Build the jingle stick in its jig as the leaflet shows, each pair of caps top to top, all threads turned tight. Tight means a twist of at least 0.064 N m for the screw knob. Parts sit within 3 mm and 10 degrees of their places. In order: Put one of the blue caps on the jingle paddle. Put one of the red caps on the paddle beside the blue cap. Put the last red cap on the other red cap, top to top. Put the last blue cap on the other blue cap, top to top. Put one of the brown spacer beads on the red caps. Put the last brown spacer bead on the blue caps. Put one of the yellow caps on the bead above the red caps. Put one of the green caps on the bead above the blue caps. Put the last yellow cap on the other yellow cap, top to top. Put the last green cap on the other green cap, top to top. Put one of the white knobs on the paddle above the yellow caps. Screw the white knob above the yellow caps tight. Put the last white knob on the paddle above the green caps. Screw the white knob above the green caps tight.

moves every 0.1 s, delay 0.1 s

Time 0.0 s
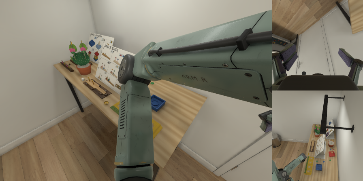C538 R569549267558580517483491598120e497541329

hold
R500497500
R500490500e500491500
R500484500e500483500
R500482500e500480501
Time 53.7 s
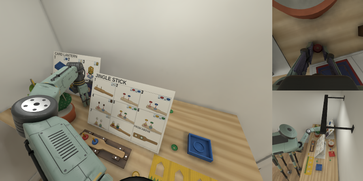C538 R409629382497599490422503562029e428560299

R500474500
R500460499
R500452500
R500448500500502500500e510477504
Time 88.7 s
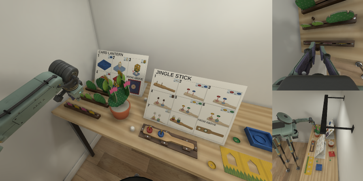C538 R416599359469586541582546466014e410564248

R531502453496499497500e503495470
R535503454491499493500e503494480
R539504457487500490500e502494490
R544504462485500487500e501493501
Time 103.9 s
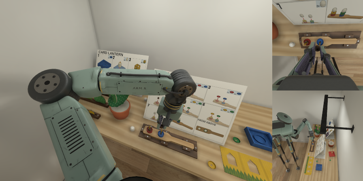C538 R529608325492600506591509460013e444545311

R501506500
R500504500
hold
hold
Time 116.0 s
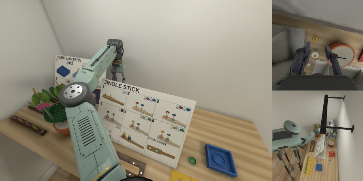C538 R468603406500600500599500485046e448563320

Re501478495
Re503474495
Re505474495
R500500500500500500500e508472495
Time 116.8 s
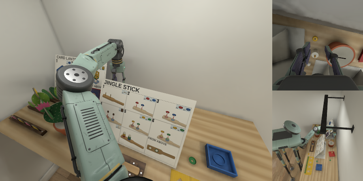C538 R468603406500600500599500485046e454542316

Re515480498
Re517481499
Re517483499
hold
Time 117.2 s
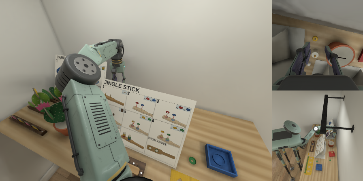C538 R468603406500600500599500485046e461534316

hold
hold
R500519500e491511502
R500538500e482523504
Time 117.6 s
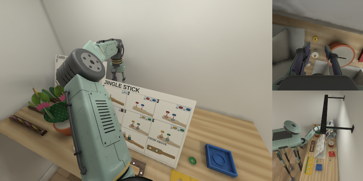C538 R468603406500600500599500485046e462534316

R499549500e477532505
R500543501e479533504
R500527500e486524503
R500512500e492513501
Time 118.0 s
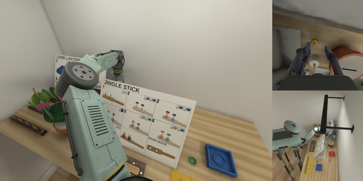C538 R468620406500600500599500485046e454545317

Re497504500
hold
hold
hold
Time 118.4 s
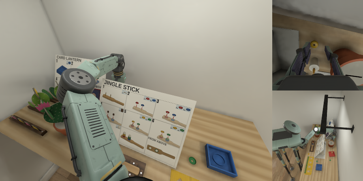C538 R468623406500600500599500485046e452549318

R500501500e503496500
Re509488500
R501500500e514483501
Re515482500
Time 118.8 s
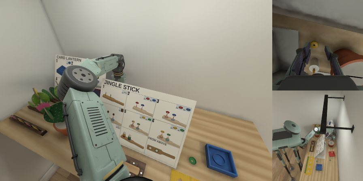C538 R468623406500600500599500485046e453546318

Re516483501
Re517485501
Re518486502
Re516489502
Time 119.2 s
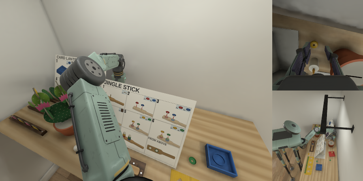C538 R468623406500600500599500485046e460539318

hold
hold
R500500500
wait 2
R497502501
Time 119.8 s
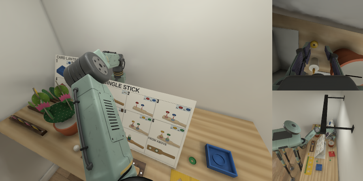C538 R468623406500600500599500485046e464537319

R494505502
R493508503e493510502
R494509503500500500496e492511502
R496510502e493510502
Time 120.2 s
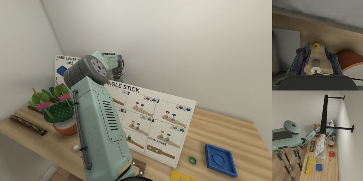C538 R466626407500600500599500485046e463539319

R498509501e495508501
R499507500e495506500
R500504500e495505500
hold
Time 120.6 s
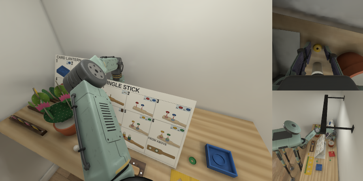C538 R465629407500600500599500485042e460543320

hold
hold
R500501500500500500482
hold
hold
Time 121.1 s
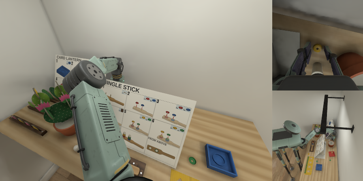C538 R465629407500600500599500485039e459543320

hold
hold
hold
R500495499
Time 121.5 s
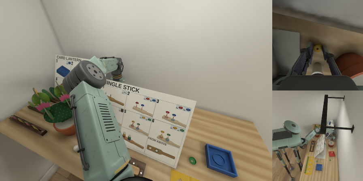C538 R465629407500600500599500485030e460543320

R501485498500500500490e495496495
R502473495e490493491
R505462490e486490486
R507455484e483487482
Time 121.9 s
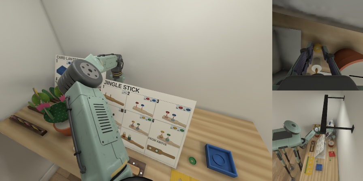C538 R466622405500600500599500485029e458542318

R509453479e482487480
R511452477e482489480
R512452475e482492481
R513453473e483495482
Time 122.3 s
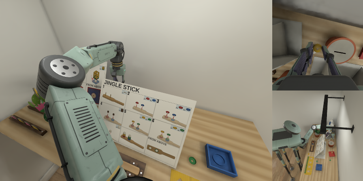C538 R470601397500600501599500485029e450536309

R512454472e485498485
R513455472e486501488
R513455471e487504491
R513456469e489506494
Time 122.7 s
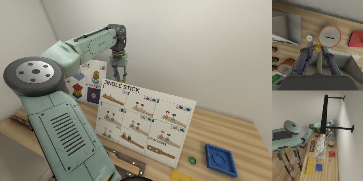C538 R476582385500600501599500485029e443534302

R512457467e492502492
R510460465
R510462461
R507469456
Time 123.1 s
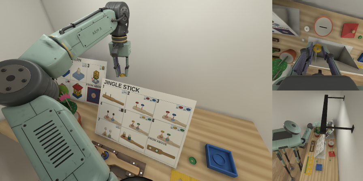C538 R480563371500600501599500485029e439533297

R503479452e487487468
R496494452e481494464
R491510452e474509467
R486523454e469521468
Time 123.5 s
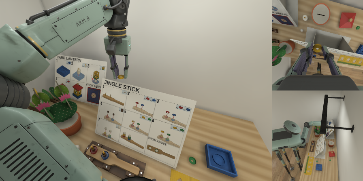C538 R481557351499600501599501485029e434528284

R482530457e471524466
R480533459e473525463
R479534461e476526462
R477535463e478529461
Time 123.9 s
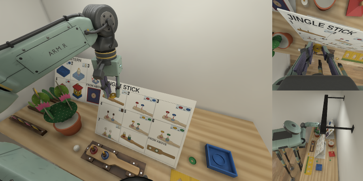C538 R473569333500600501599501485029e422537268

R475536464e482528457
R474536466499500500500e489517449
R473536467e494513446
R473538469e499509444
